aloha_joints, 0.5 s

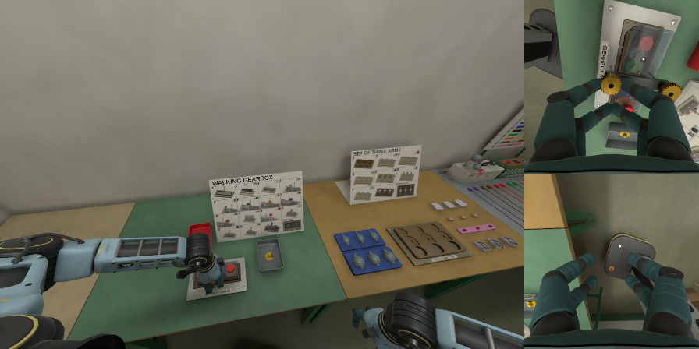R joints 52 76 -101 133 -132 65 49, 262 -255 128, -1 0 -100, -95 -32 1, 41, tips 19 -29 131, 19 28 131, -19 28 131, -19 -29 131. L joints 43 62 -87 117 -130 64 92, 327 223 94, 2 -4 -100, 87 49 0, 21, tips 18 18 130, 19 -20 131, -19 -5 126, -19 6 126. Torso joints 831. Base. Camera 136 16 780, 74 15 -66, 20 -98 0
[0.746, 1.086, -1.516, 2.048, -2.263, 1.125, 1.605, 0.19, 0.018, 0.018, 0.130, 0.019, -0.020, 0.131, -0.019, -0.005, 0.126, -0.019, 0.006, 0.126, 0.911, 1.320, -1.754, 2.320, -2.304, 1.128, 0.863, 0.37, 0.019, -0.029, 0.131, 0.019, 0.028, 0.131, -0.019, 0.028, 0.131, -0.019, -0.029, 0.131, 0.831, 0.000, 0.000, 0.000]

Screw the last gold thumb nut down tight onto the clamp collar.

[0.886, 1.104, -1.691, 2.074, -2.197, 1.102, 0.374, 0.06, 0.018, -0.005, 0.120, 0.019, 0.016, 0.111, -0.019, 0.013, 0.115, -0.019, -0.013, 0.115, 0.910, 1.319, -1.755, 2.320, -2.306, 1.127, 0.864, 0.37, 0.019, -0.029, 0.131, 0.019, 0.029, 0.131, -0.019, 0.029, 0.131, -0.019, -0.029, 0.131, 0.832, 0.000, 0.000, 0.000]
